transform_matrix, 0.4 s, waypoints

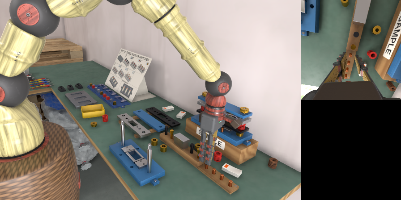R 662 -99 66, 0 0 -100, 85 52 0, 29. Base. Camera 248 -696 570, 28 88 -38, 96 -29 2
matrix: -0.521 0.854 -0.003 0.662 0.854 0.521 -0.001 -0.099 0.000 -0.003 -1.000 0.066; gripper: 0.029
base: 0.000 0.000 0.000

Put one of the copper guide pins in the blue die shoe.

matrix: -0.521 0.854 0.002 0.662 0.854 0.521 -0.006 -0.101 -0.006 -0.002 -1.000 0.044
